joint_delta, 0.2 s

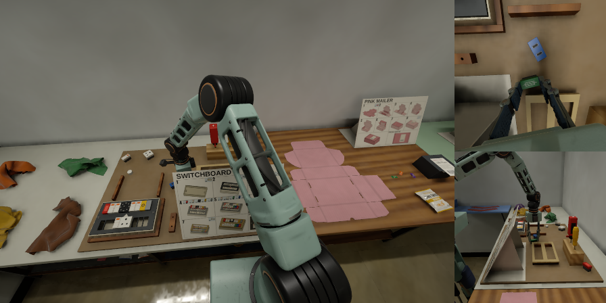R joints -18 55 20 92 -28 38 -51, 481 282 55, 0 -1 -100, 97 24 -1, 43. Torso joints 423. Base. Camera 0 129 780, 69 -5 -73, -8 -100 0

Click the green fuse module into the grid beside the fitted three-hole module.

R501497501501501501500491
